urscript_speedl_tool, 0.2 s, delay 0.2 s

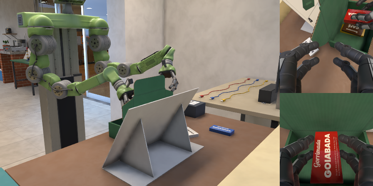R -10 354 1131, 59 62 -51, -66 0 -75, 45, tips 18 -31 147, 18 31 147, -18 33 147, -18 -33 147. L 144 278 1256, -8 71 -70, -93 20 31, 29, tips 18 23 147, 18 -22 147, -18 -22 147, -18 23 147. Base. Camera 484, 0 23 97, 100 1 0

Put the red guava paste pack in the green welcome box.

speedl(in_tool([0.000, 0.000, 0.000, 0.00, 0.00, 0.00]), a=5) # right
rq_move(163) # right
set_thumb([0.000, 0.000, 0.000]) # right
set_index([0.000, 0.000, 0.000]) # right
set_middle([0.000, -0.005, -0.005]) # right
set_ring([0.000, 0.000, 0.000]) # right
speedl(in_tool([0.020, -0.096, 0.031, -0.25, 0.04, 0.40]), a=5) # left
rq_move(196) # left
set_thumb([0.000, 0.000, 0.000]) # left
set_index([0.000, 0.000, 0.000]) # left
set_middle([0.000, 0.000, 0.000]) # left
set_ring([0.000, 0.000, 0.000]) # left
set_base([0.000, 0.000, 0.00])
